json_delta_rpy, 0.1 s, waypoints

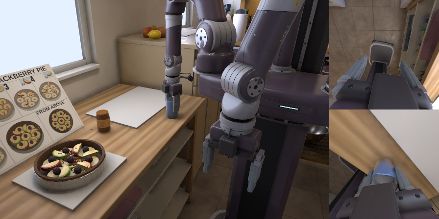R -63 -429 53, 0 0 -100, -45 -89 0, 57. L 349 2 143, 0 0 -100, 0 -100 0, 94. Base. Camera 781 128 502, -74 -53 -42, -58 81 0

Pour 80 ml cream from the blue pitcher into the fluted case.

{"right": {"position": {"x": 0.3, "y": 0.1, "z": 5.1}, "rotation": {"roll": -0.2, "pitch": 0.1, "yaw": 0.0}, "grip": 0.46}, "left": {"position": {"x": -0.2, "y": -0.4, "z": 0.0}, "rotation": {"roll": -0.1, "pitch": 0.0, "yaw": 0.0}}, "base": {"forward": 0.7, "left": 0.6, "turn_left": 0.0}}
